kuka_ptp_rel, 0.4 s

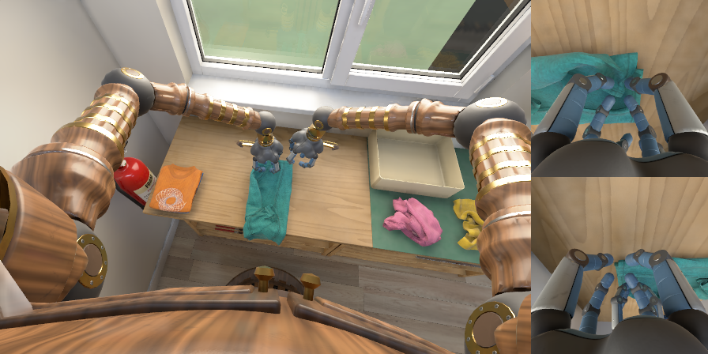R joints 25 76 -122 81 83 -45 -73, 687 -42 900, 4 21 -98, -70 70 12, 37, tips 0 -29 179, 28 0 179, 0 28 179, -29 0 179. L joints 26 74 -124 83 76 -53 -69, 649 84 867, 0 -6 -100, 71 70 -4, 33, tips 0 27 179, 27 0 179, 0 -26 179, -26 0 179. Torso joints 564. Base. Camera 104 10 1790, 46 7 -88, 15 -99 0

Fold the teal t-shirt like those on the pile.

R: PTP_REL {A1 -0.02, A2 -0.06, A3 0.01, A4 -0.10, A5 0.01, A6 0.00, A7 -0.07}
L: PTP_REL {A1 -0.04, A2 -0.18, A3 -0.05, A4 -0.25, A5 -0.05, A6 0.11, A7 -0.12}
